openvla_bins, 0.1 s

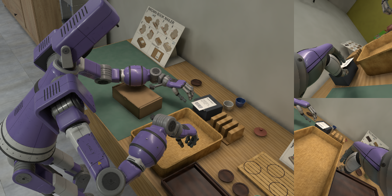R 160 191 1307, 8 75 66, 85 -40 35, 12, tips 15 33 125, 21 60 126, 4 61 125, -12 61 121. L 217 3 1671, 58 80 16, -64 32 70, 24, tips 15 -27 124, 21 -66 125, 4 -66 125, -13 -67 122. Base. Camera 1894, 4 -80 -60

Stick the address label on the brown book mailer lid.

128 128 128 128 128 128 32 128 128 128 128 128 128 128 128 128 128 128 128 131 130 127 128 128 128 64 128 128 128 128 128 128 128 128 128 128 128 128 128 128 128
